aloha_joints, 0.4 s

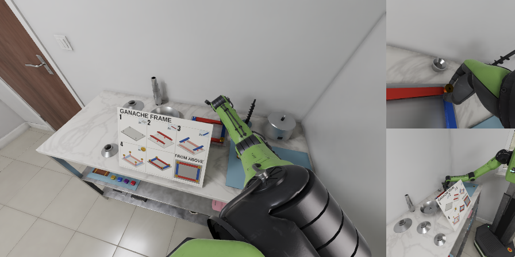R joints 27 39 58 -76 69, 502 -597 41, 0 0 -100, 9 -100 0, 15, tips 18 27 124, 15 69 125, 7 45 70, -10 42 62. Torso joints 797. Base. Head -38 48. Camera 112 -49 690, 53 -41 -74, -62 -79 0
[0.468, 0.681, 1.007, -1.324, 1.211, 0.15, 0.018, 0.027, 0.124, 0.015, 0.069, 0.125, 0.007, 0.045, 0.070, -0.010, 0.042, 0.062, 0.797, 0.000, 0.000, 0.000, -0.663, 0.839]

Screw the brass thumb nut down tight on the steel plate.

[0.469, 0.680, 1.005, -1.324, 1.211, 0.10, -0.002, 0.032, 0.124, 0.032, 0.064, 0.125, 0.007, 0.045, 0.070, -0.010, 0.042, 0.061, 0.797, 0.000, 0.000, 0.000, -0.662, 0.839]
